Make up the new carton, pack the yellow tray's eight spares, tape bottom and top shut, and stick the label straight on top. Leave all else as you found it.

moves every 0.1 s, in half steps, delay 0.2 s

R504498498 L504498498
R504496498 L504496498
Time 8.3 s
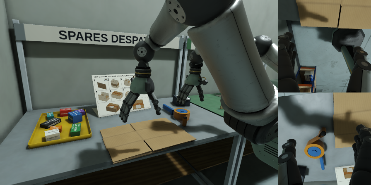C514 R575561453501600500407501462126t500425645i523574647m500574647r477574647e649486447 L504558389500600499592500539126t500576645i523426647m500426647r477426647e523476316

R504492498e497494499 L502490499e497492504
R502484499e497486499 L502482499e497484504
R503476501e497480499 L504476498e497476504
R504470498e497474499 L504470498e497472504
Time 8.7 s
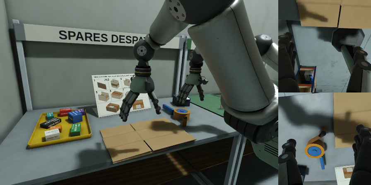C514 R575560453501600500407501462126t500425645i523574647m500574647r477574647e649485447 L504557389500600499592500539126t500576645i523426647m500426647r477426647e523475316

R504464498e497466499 L502464499e497464504
R504456498e497460499 L502456499e500458504
R504450498e496458497 L504450498e502456504
R502448499e496456495 L504446500e504456503
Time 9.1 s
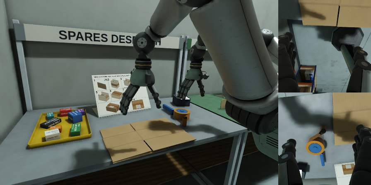C514 R576552453501600500407501462126t500425645i523574647m500574647r477574647e649477447 L504549389500600499592500539126t500576645i523426647m500426647r477426647e523467316

R502452499e496456495 L504450498e502456504
R504458498e497460499 L502458499e500458504
R504460498e497462499 L502460499e497460504
R502458499e497462499 L504458498e497460504
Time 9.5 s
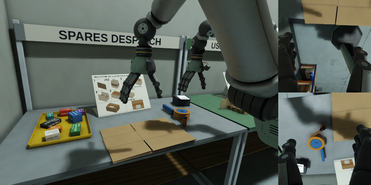C514 R576541453501600500407501462126t500425645i523574647m500574647r477574647e649467446 L504538389500600499592500539126t500576645i523426647m500426647r477426647e523457316

R502456499e497460499 L504456498e499458503
R504456498e497458499 L504454498e500456504
R504460498e497460499 L504458498e497460504
R504458498e497460499 L502456499e497460504
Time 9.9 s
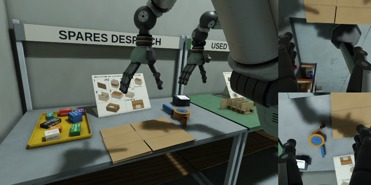C514 R575532453501600500407501462126t500425645i523574647m500574647r477574647e649458446 L504529389501600499592500539126t500576645i523426647m500426647r477426647e524448316

R504458498e496462500 L502458499e497460504
R504458498e496462500 L504460498e497460504
R502456499e497460499 L504458498e499458503
R504458498e497460499 L504456498e499458503
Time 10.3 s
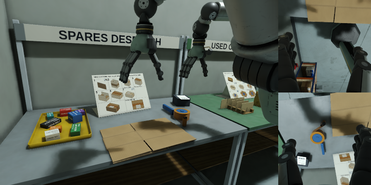C514 R575523453501600500407501462126t500425645i523574647m500574647r477574647e649449446 L504520389500600499592500539126t500576645i523426647m500426647r477426647e523439316

R504460498e497460499 L504458498e497460504
R504458500e497460499 L504456498e498458505
R504458498e496460500 L504456498e498458505
R504456498e496460497 L504456498e498458505
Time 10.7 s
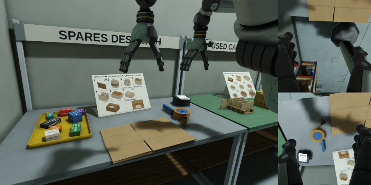C514 R576514453501600500407501462126t500425645i523574647m500574647r477574647e649440446 L504511389500600499592500539126t500576645i523426647m500426647r477426647e523430316

R504458498e496462497 L504458498e498460505
R504460498e496462500 L502460499e497460504
R504458498e496460500 L502458499e497458504
R502456499e496460500 L504456498e497458504
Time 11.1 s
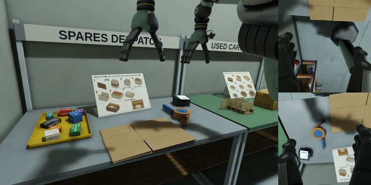C514 R576505453501600500407501462126t500425645i523574647m500574647r477574647e649431446 L504502389500600499592500539126t500576645i523426647m500426647r477426647e523421316

R504454498e496458497 L504452500e500456504
R504456498e496458497 L504454500e500458504
R504458498e497462499 L504458498e497460504
R504458498e496460500 L504458498e497458504
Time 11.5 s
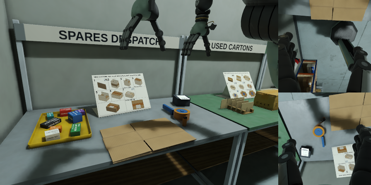C514 R575496453501600500407501462126t500425645i523574647m500574647r477574647e649422446 L504493389500600499592500539126t500576645i523426647m500426647r477426647e523412316

R504458498e496460500 L504458498e497458504
R504456498e497460499 L504456498e497458504
R504456498e496460497 L504456498e500458504
R504460500e497462499 L504460498e499460503
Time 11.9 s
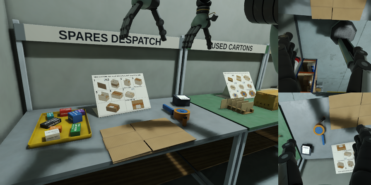C514 R575487453501600500407501462126t500425645i523574647m500574647r477574647e649413446 L504484389500600499592500539126t500576645i523426647m500426647r477426647e523403316

R504462498e496462500 L504460498e497460504
R504464498e496464502 L504464498e495462503
R504470498e497468504 L504470498e493466504
R504478498e496478502 L504478498e493476504
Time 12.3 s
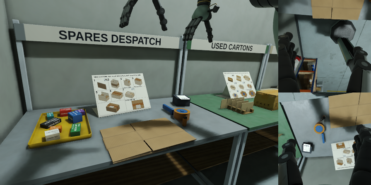C514 R575478453501600500407501462126t500425645i523574647m500574647r477574647e649404447 L504475389500600499592500539126t500576645i523426647m500426647r477426647e523394315

R504486498e496488500 L504486498e497486504
L504492498
hold
hold
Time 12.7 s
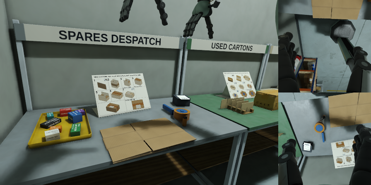C514 R575476453501600500407501462126t500425645i523574647m500574647r477574647e649400447 L504473389501600499592500539126t500576645i523426647m500426647r477426647e522390315

hold
E493501
E471505
E441510
E418514
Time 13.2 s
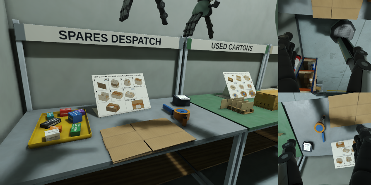C514 R575476453501600500407501462126t500425645i523574647m500574647r477574647e649400447 L504472389500600499592500539126t500576645i523426647m500426647r477426647e523390315

E413514
E430511
hold
hold
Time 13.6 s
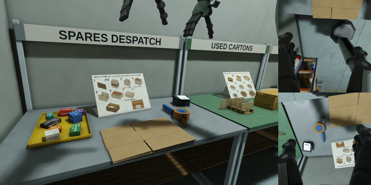C514 R575476453501600500407501462126t500425645i523574647m500574647r477574647e649400447 L504472389500600499592500539126t500576645i523426647m500426647r477426647e523390315

hold
hold
hold
hold
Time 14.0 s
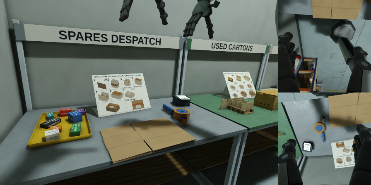C514 R575475453501600500407501462126t500425645i523574647m500574647r477574647e649400447 L504472389500600499592500539126t500576645i523426647m500426647r477426647e523390315

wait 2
L501498498503498500500
L498500499504494498500
R504498498 L494504495505488497500
L489506494508484493500
L485510496512480492500e486524479
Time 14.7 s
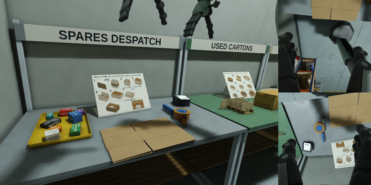C514 R575475453501600500407501462126t500425645i523574647m500574647r477574647e649400447 L503473388502600502590497543126t500576645i523426647m500426647r477426647e521392314

L482514496514476488500e485530473
L481518495514472486500e480540471
L478524498515468484500e475550470
L479528501515466481500e472556470
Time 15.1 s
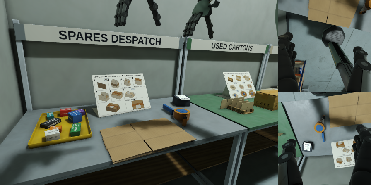C514 R575475453501600500407501462126t500425645i523574647m500574647r477574647e649400447 L498477388510599512580485558126t500576645i523426647m500426647r477426647e518400307

L482534506516464477500e471564472
L482542514517464475500e469570475
L487548520514464473500e466576481
L492552529514464470500e465580493
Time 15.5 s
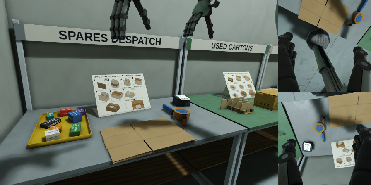C514 R575475453501600500407501462126t500425645i523574647m500574647r477574647e649400447 L493485390521594528558465574126t500576645i523426647m500426647r477426647e512413300

L499558537510466467500e463586501
L504560547509468466500e463586511
L511560557506470467500e463586524
L519558566502472466500e463582534
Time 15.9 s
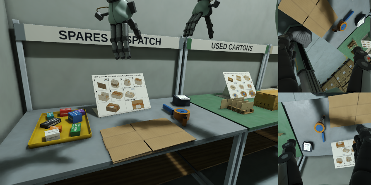C514 R575475453501600500407501462126t500425645i523574647m500574647r477574647e649400447 L492497399534584543526448581126t500576645i523426647m500426647r477426647e504432300

L528556574499476466500e464574545
L535554579496480469500e467564558
L541550583494482472500e471554566
L544544586491484475500e473546573
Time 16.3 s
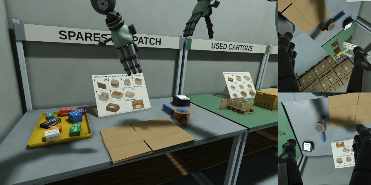C514 R575475453501600500407501462126t500425645i523574647m500574647r477574647e649400447 L498511415546574549497446584126t500576645i523426647m500426647r477426647e497448310

L547540586487486477500e476536578
L547534583486488482500e480522584
L545526582484488488500e485510587
L541524574483488492500e487496584
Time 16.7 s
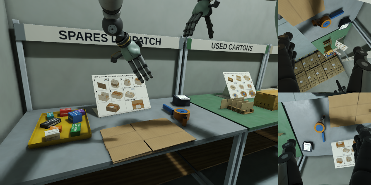C514 R575475453501600500407501462126t500425645i523574647m500574647r477574647e649400447 L507520434553570548479456587126t500576645i523426647m500426647r477426647e492455326

L535518566484490498500e495488580
L528512561484490500500e499482578
L522510553485488503500e500476571
L513504548486488504500e502470565
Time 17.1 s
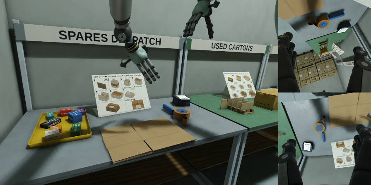C514 R575475453501600500407501462126t500425645i523574647m500574647r477574647e649400447 L515525450552574543470468590126t500576645i523426647m500426647r477426647e490453344

L508500542488490506500e507466562
L500496536490490510500e507466552
L494494531491490511500e508468545
L492492527493490509500e511466541
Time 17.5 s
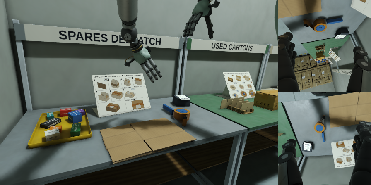C514 R575475453501600500407501462126t500425645i523574647m500574647r477574647e649401447 L515526459545580540464475590126t500576645i523426647m500426647r477426647e491446356

L491492521494490508500e510470533
L492490517495492509500e509478527
L493490512497494508500e509482525
L495494506496496505500e506486518
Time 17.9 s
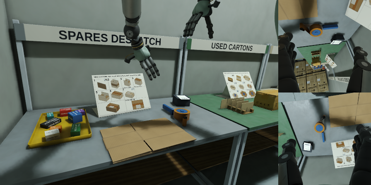C514 R575475453501600500407501462126t500425645i523574647m500574647r477574647e649400447 L512524465537585539460477589126t500576645i523426647m500426647r477426647e493440363

L499494504e504492514
Le503500510
L503498500502498501500
hold
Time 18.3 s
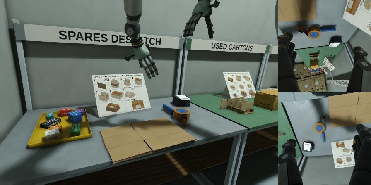C514 R575475453501600500407501462126t500425645i523574647m500574647r477574647e649400447 L511524466535586538459478588126t500576645i523426647m500426647r477426647e494438365

L502498497500500500500
hold
L505494497499502502500
L512484494496502502500
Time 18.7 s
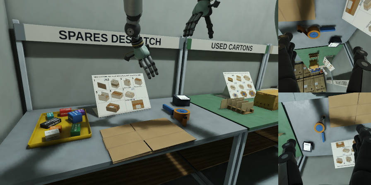C514 R575475453501600500407501462126t500425645i523574647m500574647r477574647e649400447 L511524466534586538458478588126t500576645i523426647m500426647r477426647e494438364

L519468489491504505500
L523452480487506510500e515454517
L525438471483508512500e521440519
L523428462478508515500e525434520
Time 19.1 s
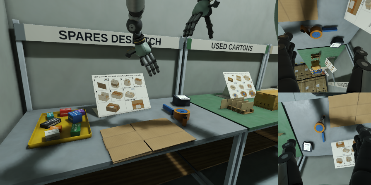C514 R575475453501600500407501462126t500425645i523574647m500574647r477574647e649400447 L514518464532589532462481590126t500576645i523426647m500426647r477426647e495432366

L519422454475504519500e530428516
L513416444474502523500e536424513
L506414438476498524500e538426507
L500418439479496524500e539430503
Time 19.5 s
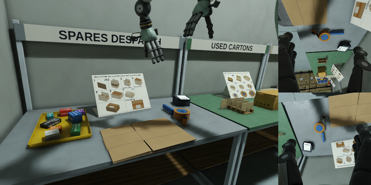C514 R575475453501600500407501462126t500425645i523574647m500574647r477574647e649400447 L517502454520597516467492594126t500576645i523426647m500426647r477426647e501417367

L498426442480494522500e537438501
L497440452484492518500e532452502
L499456466489494514500
L501478480
